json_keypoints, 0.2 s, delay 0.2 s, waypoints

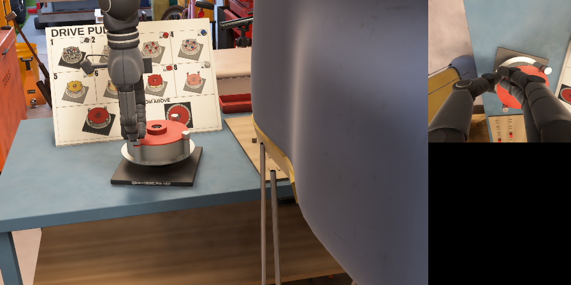R 545 287 121, 1 -1 -100, 97 -23 1, 0, tips 0 -7 175, 15 5 176, -15 11 179. Camera -428 410 534, 87 -26 -42, -30 -95 -2
{"arm": {"points": [544.1, 288.2, 240.6, 535.1, 289.2, 120.5, 554.6, 284.6, 120.7], "thumb": [0.0, -6.8, 174.9], "index": [15.2, 4.6, 175.9], "middle": [-15.2, 10.8, 178.8]}}

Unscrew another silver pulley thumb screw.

{"arm": {"points": [542.9, 287.8, 239.5, 533.6, 284.1, 119.5, 552.8, 289.4, 119.5], "thumb": [0.0, 3.3, 170.2], "index": [15.2, -0.5, 173.6], "middle": [-15.2, -1.7, 173.4]}}
